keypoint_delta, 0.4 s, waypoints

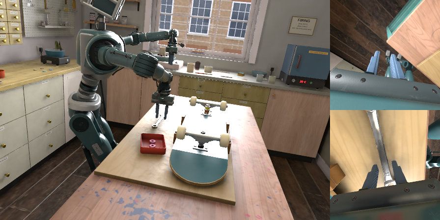R 25 457 1225, -1 100 -1, -97 -1 23, 34. L 66 259 1834, -1 100 0, 27 0 -96, 26. Base. Camera 492, 3 32 95, 100 -10 0

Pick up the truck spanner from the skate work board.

R500509500 L500500500 B500500500
